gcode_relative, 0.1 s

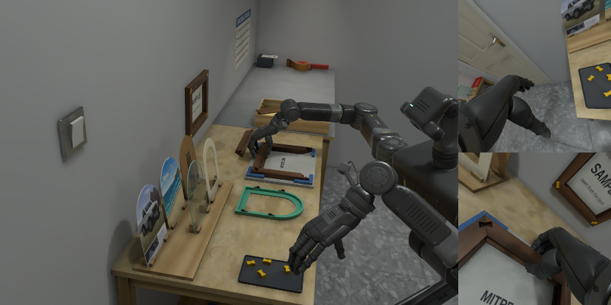R 396 -620 35, -1 1 -100, 91 -42 -1, 28, tips 16 24 124, 22 67 125, 4 67 125, -12 67 122, -28 63 109. L 564 200 194, 0 0 -100, -100 0 0, 96, tips 15 12 123, 21 -106 124, 4 -106 125, -13 -107 122, -28 -104 102. Base. Camera 968 862 804, -26 -86 -43, -96 27 3

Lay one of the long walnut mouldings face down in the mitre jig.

T1 G91 G1 X0.4 Y-0.3 Z-0.2 A0.0 B0.0 C0.0 S13.5
